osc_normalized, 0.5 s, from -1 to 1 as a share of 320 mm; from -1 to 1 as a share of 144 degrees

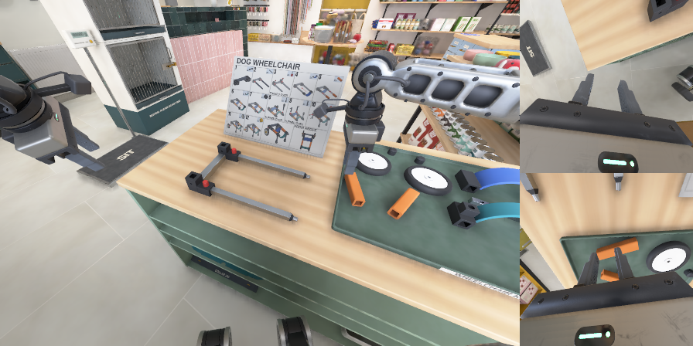R 435 -275 112, -8 -9 -99, 92 -38 -4, 30. L 467 309 173, 39 0 -92, -83 -42 -35, 44. Base. Head -7 43. Camera 122 -10 408, 72 -9 -69, -12 -99 0

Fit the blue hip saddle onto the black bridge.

[-0.061, -0.428, 0.017, -0.052, 0.023, -0.017, 0.46, 0.000, 0.000, 0.000, 0.000, 0.000, 0.000, 0.19, 0.000, 0.000, 0.000, 0.000, 0.000]
